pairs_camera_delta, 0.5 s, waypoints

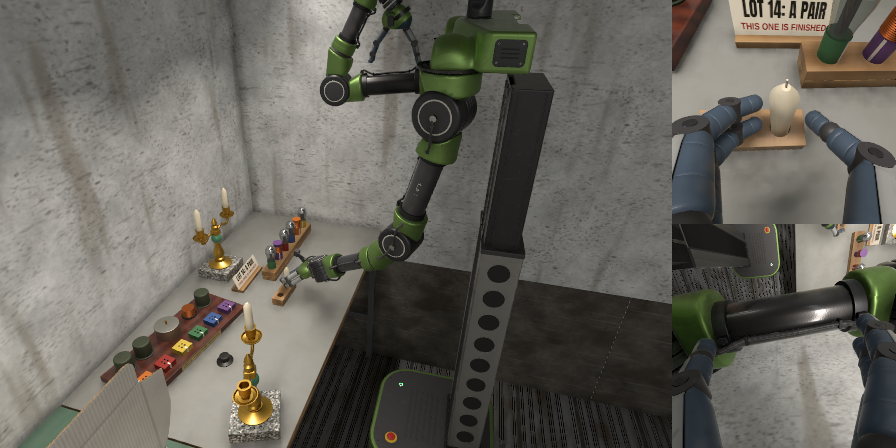R 185 -521 1410, 1 87 49, -96 -12 24, 126, tips 0 -75 146, 12 74 147, -12 74 147. L -176 199 1671, -71 38 59, 42 -45 79, 39, tips 0 29 145, 12 -28 146, -12 -28 147. Base. Camera 1854, -1 -87 -49

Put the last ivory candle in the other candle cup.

R: position x=+0 y=+0 z=+0 | L: position x=+0 y=+0 z=+0 grip=-38 thumb thumb_x=+0 thumb_y=-12 thumb_z=-1 index index_x=+0 index_y=+11 index_z=-1 middle middle_x=+0 middle_y=+12 middle_z=-1 | base forward=+0 left=+0 turn_left=+0.0
